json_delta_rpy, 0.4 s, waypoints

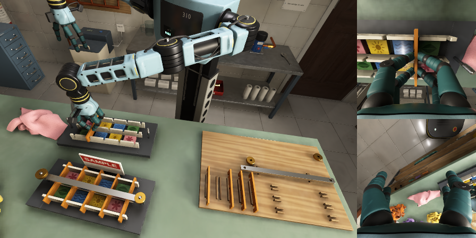R 383 -361 1096, 0 0 -100, 0 100 0, 112, tips 19 -66 131, 19 66 131, -19 66 131, -19 -66 131. L 542 -79 919, -1 3 -100, 52 -86 -3, 0, tips 19 7 131, 19 -9 131, -19 -9 131, -19 7 131. Base. Camera 734 432 1500, -56 -35 -75, -60 80 7

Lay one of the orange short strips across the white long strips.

{"right": {"thumb": {"thumb_x": 0.0, "thumb_y": 0.1, "thumb_z": 0.0}, "index": {"index_x": 0.0, "index_y": -0.1, "index_z": 0.0}, "middle": {"middle_x": 0.0, "middle_y": -0.1, "middle_z": 0.0}, "ring": {"ring_x": 0.0, "ring_y": 0.1, "ring_z": 0.0}}, "left": {"position": {"x": -1.0, "y": -0.4, "z": -13.4}, "rotation": {"roll": 0.0, "pitch": -0.2, "yaw": 0.0}, "thumb": {"thumb_x": 0.0, "thumb_y": -16.2, "thumb_z": -8.2}, "index": {"index_x": 0.0, "index_y": 29.2, "index_z": -18.2}, "middle": {"middle_x": 0.0, "middle_y": 30.8, "middle_z": -21.8}, "ring": {"ring_x": 0.0, "ring_y": -30.0, "ring_z": -20.2}}, "base": {"forward": 0.0, "left": 0.1, "turn_left": 0.0}}
